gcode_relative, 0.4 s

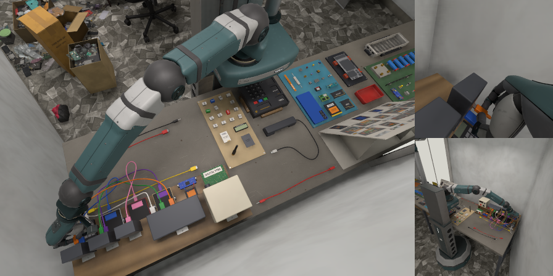R 405 -729 940, 25 -2 -97, 11 -99 5, 1, tips 18 34 106, 19 55 108, 7 45 62. Base. Camera 520 -355 1690, -33 18 -93, 40 92 3

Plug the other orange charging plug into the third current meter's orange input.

G91 G1 X2.6 Y-0.4 Z-0.1 A0.1 B-0.1 C0.1 S0.5
